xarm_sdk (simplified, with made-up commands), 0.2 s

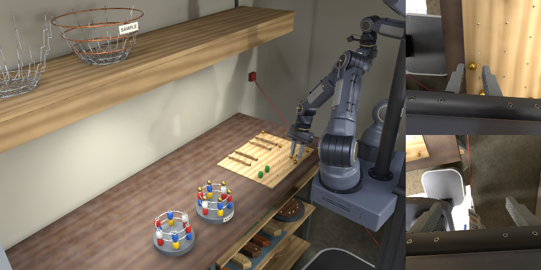R 278 -377 377, 0 0 -100, 0 -100 0, 110. L 363 -5 61, 0 23 -97, 100 -2 0, 30. Base. Camera -429 1287 993, 65 -59 -48, -69 -73 -4
right.set_servo_cartesian([278.2, -377.0, 377.3, 180.0, 0.1, 0.0])
right.set_gripper_position(850)
left.set_servo_cartesian([362.6, -4.8, 60.5, 180.0, -13.6, 89.0])
left.set_gripper_position(232)
base.move(0.0, 0.0, 0.0)

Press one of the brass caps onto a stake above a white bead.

right.set_servo_cartesian([278.5, -377.2, 377.1, 179.9, 0.1, 0.0])
left.set_servo_cartesian([362.7, -4.1, 37.0, 180.0, -13.7, 89.0])
base.move(0.0, 0.1, 0.0)
